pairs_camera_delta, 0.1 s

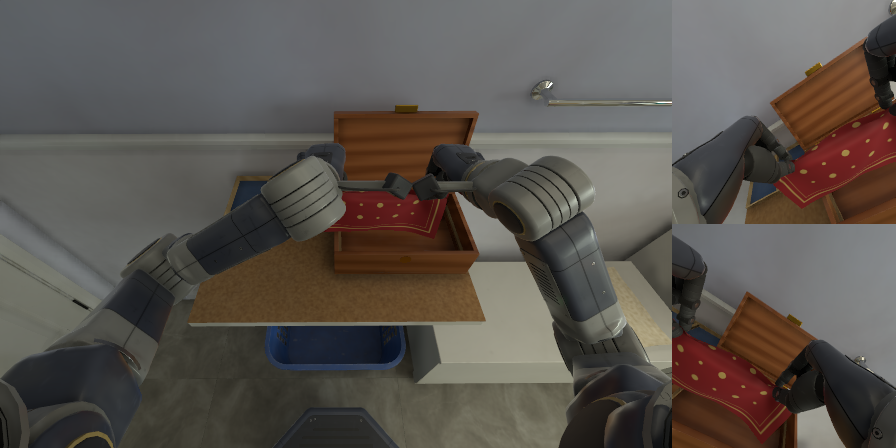R 170 -68 516, -10 32 94, -1 -95 32, 0, tips 15 33 125, 17 47 124, 6 45 63, -10 43 56, -22 42 51. L 2 -69 515, 10 32 94, 1 95 -32, 0, tips 14 -36 126, 17 -49 125, 6 -45 63, -10 -43 56, -22 -42 51. Base. Head 0 50. Camera 598, 0 -64 -77

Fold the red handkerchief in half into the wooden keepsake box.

R: position x=+50 y=+1 z=+8 rotation rx=+0.4 ry=-0.1 rz=+0.1 thumb thumb_x=+0 thumb_y=+10 thumb_z=-2 index index_x=+1 index_y=-9 index_z=-3 middle middle_x=+0 middle_y=+0 middle_z=+1 ring ring_x=+0 ring_y=+0 ring_z=+0 little little_x=+1 little_y=-1 little_z=+1 | L: position x=+50 y=+2 z=+8 rotation rx=+0.5 ry=+0.3 rz=-0.3 thumb thumb_x=+2 thumb_y=-16 thumb_z=-5 index index_x=+2 index_y=+10 index_z=-4 middle middle_x=+0 middle_y=+0 middle_z=+0 ring ring_x=+0 ring_y=+0 ring_z=+0 little little_x=+1 little_y=+1 little_z=+1 | base forward=+0 left=+0 turn_left=+0.0
